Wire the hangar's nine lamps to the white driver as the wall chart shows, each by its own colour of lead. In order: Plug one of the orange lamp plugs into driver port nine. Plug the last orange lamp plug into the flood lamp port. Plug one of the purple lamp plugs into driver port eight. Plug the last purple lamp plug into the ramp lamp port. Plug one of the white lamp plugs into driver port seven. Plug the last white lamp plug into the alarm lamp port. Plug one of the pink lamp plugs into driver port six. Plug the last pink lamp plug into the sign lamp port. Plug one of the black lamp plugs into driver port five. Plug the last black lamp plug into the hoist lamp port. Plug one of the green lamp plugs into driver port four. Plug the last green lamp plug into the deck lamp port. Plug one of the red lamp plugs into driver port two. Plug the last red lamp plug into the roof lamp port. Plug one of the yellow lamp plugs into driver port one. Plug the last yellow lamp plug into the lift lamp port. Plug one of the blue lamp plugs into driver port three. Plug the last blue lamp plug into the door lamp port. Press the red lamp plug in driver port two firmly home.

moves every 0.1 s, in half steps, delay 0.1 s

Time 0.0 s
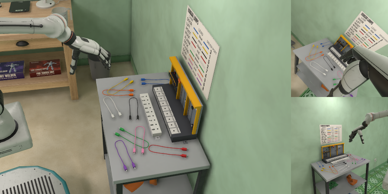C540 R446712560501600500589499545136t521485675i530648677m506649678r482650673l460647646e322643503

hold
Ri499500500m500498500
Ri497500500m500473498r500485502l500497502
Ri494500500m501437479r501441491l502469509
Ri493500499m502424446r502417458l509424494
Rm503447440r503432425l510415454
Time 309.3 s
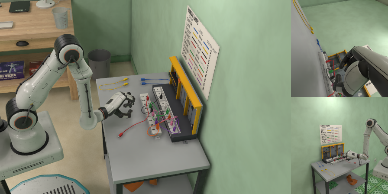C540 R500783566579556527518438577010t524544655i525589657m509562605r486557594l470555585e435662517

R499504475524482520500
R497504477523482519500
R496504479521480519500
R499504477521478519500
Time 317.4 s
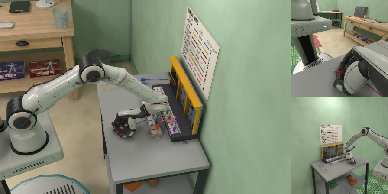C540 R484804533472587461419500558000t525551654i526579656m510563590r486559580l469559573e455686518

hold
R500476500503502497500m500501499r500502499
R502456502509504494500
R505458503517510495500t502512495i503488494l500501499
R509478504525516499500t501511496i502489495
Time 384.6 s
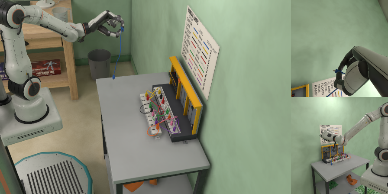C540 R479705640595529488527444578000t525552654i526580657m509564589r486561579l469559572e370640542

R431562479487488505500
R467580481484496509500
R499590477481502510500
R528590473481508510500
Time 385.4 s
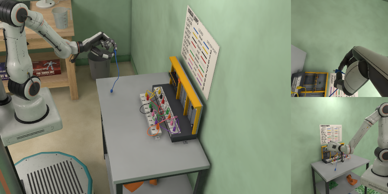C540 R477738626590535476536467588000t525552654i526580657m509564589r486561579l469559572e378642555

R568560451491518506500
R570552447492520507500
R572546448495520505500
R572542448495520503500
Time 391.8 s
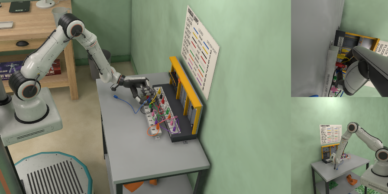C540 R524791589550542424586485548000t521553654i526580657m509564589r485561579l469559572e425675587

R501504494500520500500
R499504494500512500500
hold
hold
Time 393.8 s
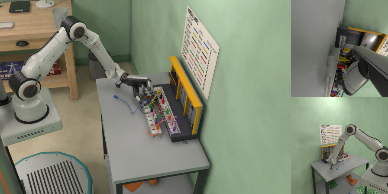C540 R523793589539542418592487537000t522553654i526580657m509564589r485561579l469559572e426678590

hold
Rr500500501
Rt505514493i503486491m500499504r500499502l501499502
Rt503501498i500499496m500497510r501497509l502496505
Rt502492501i498509499m500499509r500498509l502497512
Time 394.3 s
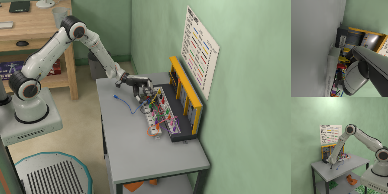C540 R523793588539542418592488537000t522552654i527580656m509562593r486560583l469558574e426678589

Rt502491502i498510500m500498512r500499506l501498510
Rt501491501i498510501m500500510r500500503
Rt501496500i499506501m500501510r500500503
Rt500500499
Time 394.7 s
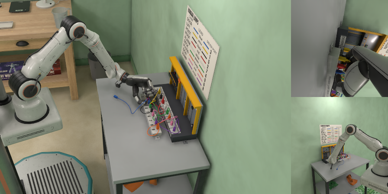C540 R523793589539542418592488538012t524543655i524591656m509561605r486559590l470556584e425678590

Rt500501500m500502505r500500503
Rr500499502
R500498498i500499500m499502503
R499486516m499502502r500499501
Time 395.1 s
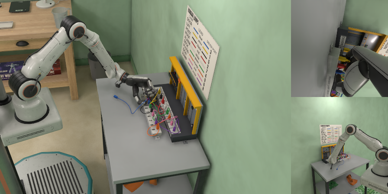C540 R523793589539542418592488538012t524544655i524593657m509562608r486558593l470556584e425678590

R495476536i500498500m499501501
R492470556i500497500m500501500
R491474563m500500498
R489478561m500499497
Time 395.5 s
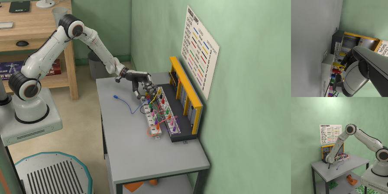C540 R522788600538542418592489537012t524544655i524591657m509563608r486557594l470556584e422677593

R491482551i500498499
R494488529
hold
R500498498
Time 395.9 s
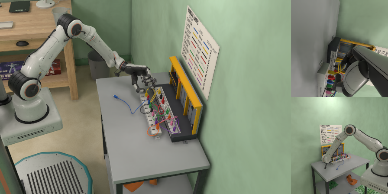C540 R521785607538542418592489537010t524544655i525589657m509562606r486557594l470556584e420678596

hold
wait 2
R495486497503492495500
R489474496504484491500
R483478494508480489500
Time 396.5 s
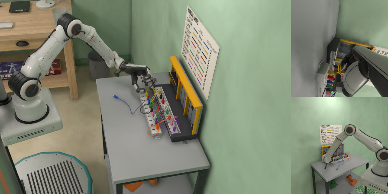C540 R521783607543542420590486541010t524544655i525589657m509562606r486557594l470556584e418675594

R481492492511476488500
R479500492512472490500
R477502491516472493500
R480502490519474496500
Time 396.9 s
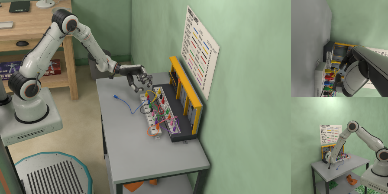C540 R518782607558543431581476554010t524544655i525589656m509562606r486557594l470556584e416670590

R480504490523474499500
R479504492524476501500
R479504492528476504500
R482504490527478506500
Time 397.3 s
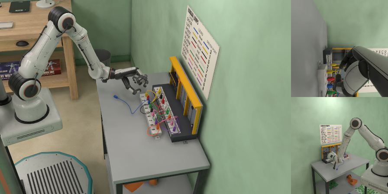C540 R513783607572553455567464565010t524544655i525589656m509562606r486557594l470556584e414662581

R482502490529480508500
R481502492530482511500
R482502490530484512500
R484502490528486514500
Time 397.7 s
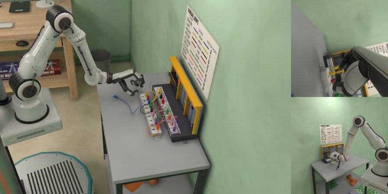C540 R509785607573564479560454565010t524544655i525589656m509562606r486557594l470556584e415658573

R483502492529486516500
R483502492529486516500
R483502492529486516500
R483502492529488518500
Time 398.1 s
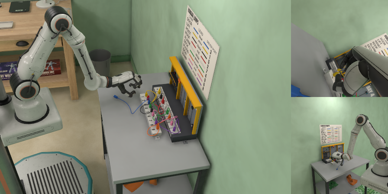C540 R505786607567575501558447561010t524544655i525589656m509562606r486557594l470556584e416656565

R485504493526488520500
R483504492526488522500
R483504492526488524500
R483502494523488525500
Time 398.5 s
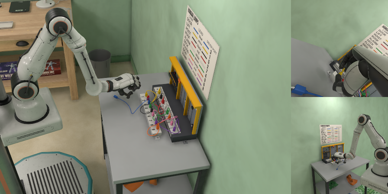C540 R501787607555581520561444556010t524544655i525589656m509562606r486557594l470556584e417655559

R485502495521488525500
R483502494521486525500
R483504494519486526500
R483504494517486528500
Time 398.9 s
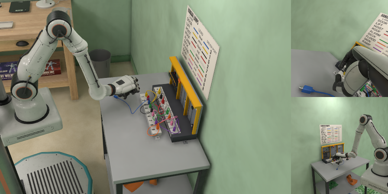C540 R496789607534585541566448553010t524544655i525589656m509562606r486557594l470556584e420656552

R483504494514484530500
R483502494510484529500
R480502496508482528500
R478502495504482529500
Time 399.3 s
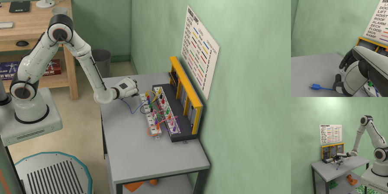C540 R490790607510585552570457557010t524544655i525589656m509562606r486557594l470556584e422657547

R480504496498482528500
R480502498494480527500
R480502498490478527500
R482502496487480524500
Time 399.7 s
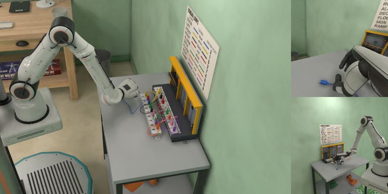C540 R485791607487585551569471566010t524544655i525589656m509562606r486557594l470556584e424658546

R482502498484482519500
R484500499483484515500
R486500499483488513500
R488500499486490509500
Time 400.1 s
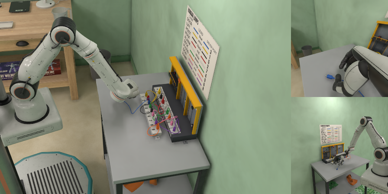C540 R480792605466587536562492578010t524544655i525589656m509562606r486557594l470556584e424659548

R492498500489492506500
hold
R498498500
hold
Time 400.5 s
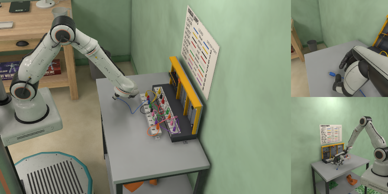C540 R478793605461587529559500581010t524544655i525589656m509562606r486557594l470556584e424659549

hold
R485510511500502500500
R473524521500506500500
R471532520500508500500
R478534516500508500500
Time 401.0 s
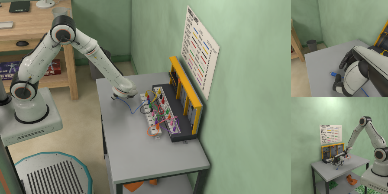C540 R475796608461587530561500579010t524544655i525589656m509562606r486557594l470556584e424659551

R486532509
R493526505
R496516499
R498510500
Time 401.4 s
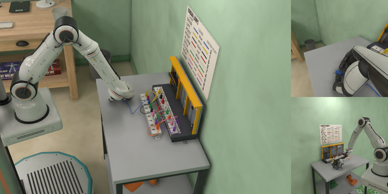C540 R473803610462587531563500578010t524544655i525589656m509562606r486557594l470556584e427661552

R498504500
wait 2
Rt499504500i500496500
hold
Ri501496500
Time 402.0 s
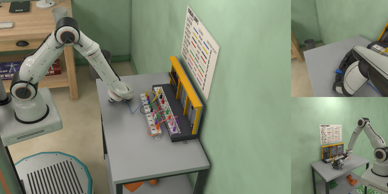C540 R473804610462587531563500578007t525545654i525587656m509561605r486557594l470556584e427662552

Rt500503500i501495500
hold
Rt499503500i500495500
Rt499503500i500495500
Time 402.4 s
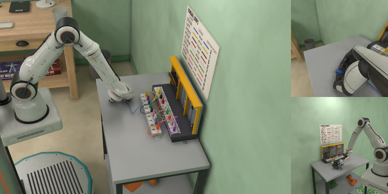C540 R473804610462587531563500578002t525548654i526583656m509561605r486557594l470556584e427662552

Rt499503500i500495500
Rt500501499i500498499
Rt500506497i501494496m500501497r500500497l500500497
Rt501512494i502489493m500500495r500500496l501500496
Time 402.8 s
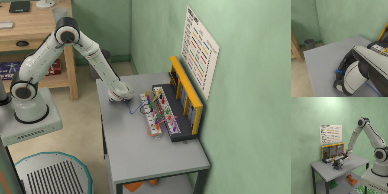C540 R473804610462587531563500578000t525550654i526580657m509561605r486557594l470556584e427662552

Rr500500496
Rt501506498i501494497m500500495r500500496l501501496
Rt501504499i501496498m500500496r500500496
Rm500500496r500501496l501501497
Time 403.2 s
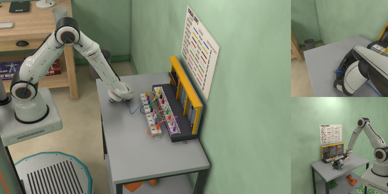C540 R473804610462587531563500578000t525551653i526579656m509562599r486557588l470556579e427662552

Rm500500496r500501496l500501497
Rt500506499i501494498m500500496r500501496l500501497
Rm500500496r499501496l500501497
Rm500501496r499501497l500501497
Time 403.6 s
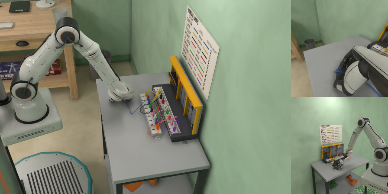C540 R473804610462587531563500578000t525551654i526579656m509562593r486558583l470558575e427662552

Rt501507497i501492496r499502498
Rt501509496i501491495m500502498r500502498l500501498
Rt501510495i502489494l500501499
Rt501509496i502491495m500501499r500502499
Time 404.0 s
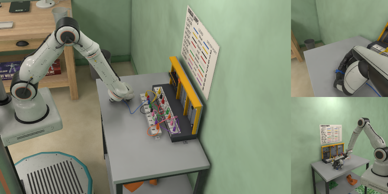C540 R473804610462587531563500578000t525551654i526579656m509563590r486560580l469559573e427662552

R500486500501500496500t501508497
R502462498502502490500t501505498i501494497r499501499
R510454500506504483500
R520466504509506475500
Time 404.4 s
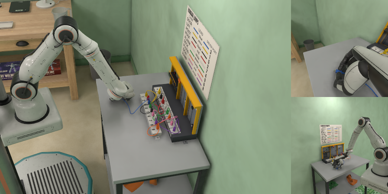C540 R473800610465588532563497577000t525551654i526579656m509564589r486561579l469560572e424659552

R529482506510508471500t501507497i502492496
R534486505509510469500t501509496i502491495
R536484505505510466500t501510496i502490495
R533486507501510465500t501512495i501488494
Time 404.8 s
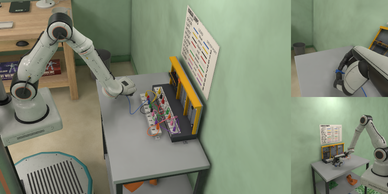C540 R481795612486591539565479573000t525551654i527579656m509564589r485561579l469560572e420656551

R533486507499510467500t502513494i502487493
R533486507495510464500t502514494i503486492
R533486507491508465500
R533486507489508467500
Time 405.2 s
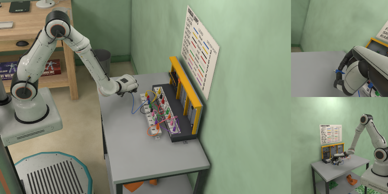C540 R491791614516592536562462568000t525551654i527579657m509564589r485561579l469560572e417654553

R531486507487508467500t502512495i501488493
R531486509484508468500t502512494i501487492
R533486509482508470500t502513494i502486492
R533486509480508469500
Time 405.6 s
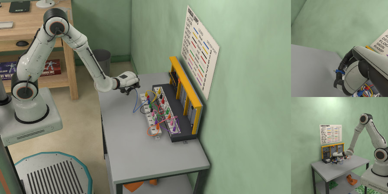C540 R500788615539589525556456570000t525551654i526579657m509564589r485561579l469560572e415654558

R533486509478510471500
R533486509477510473500
R533486509475510474500
R533486509474510476500
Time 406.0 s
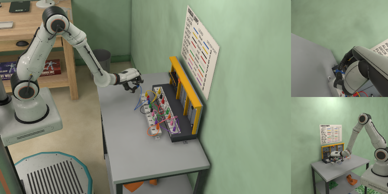C540 R509785615558581507552456573000t525551654i527579657m509564589r485561579l469560572e413654563

R533486509474510478500
R537484510472512480500
R536484512471514482500
R536486512471516484500
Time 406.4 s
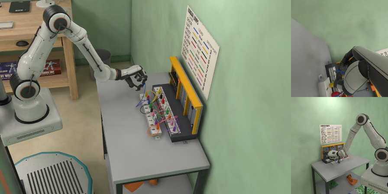C540 R518781616570570485553464577000t525551654i527579657m509564589r485561579l469560572e413657570

R538484512470516488500
R540484513470518489500
R542482513471518492500
R542484513472520496500
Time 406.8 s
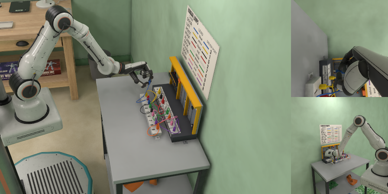C540 R527778617571558461560477576000t525551654i527579657m509564589r485561579l469560572e415661578

R538482512476520499500
R536484512479518502500
R531490509485514503500
R523500507491510504500
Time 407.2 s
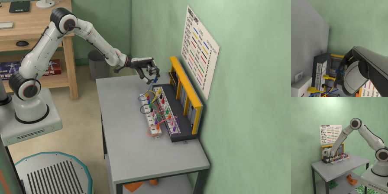C540 R535775618563551442571491570000t525551654i527579657m509564589r485561579l469560572e418667584

R516504503493506505500
Rt503512495i501488493
R500498500t503513494i501487492
Rt502509496i501491495
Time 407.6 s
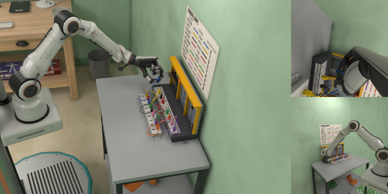C540 R538776619559550437574496567000t525551654i526579657m509564589r485561579l469560572e420669586

Rt501505498i501494497
hold
R500506498t502508497i502492496
R500522498498500502500t502509496
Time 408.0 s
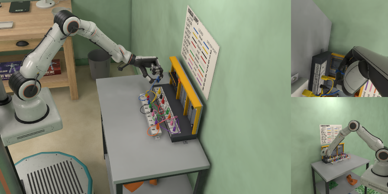C540 R537776619560550437574496567000t525551654i526579657m509564589r485561579l469560572e420669586

R500534498495500503500t502510496i502491495
R498536498493500503500
R498530498
R498524498
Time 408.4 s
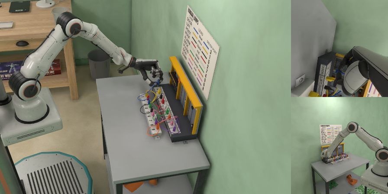C540 R538782619559548435574500567000t526551654i527579657m509564589r485561579l469560572e422673588

R498516498
R498512498500498500500
R500510498
R499508496503500496500
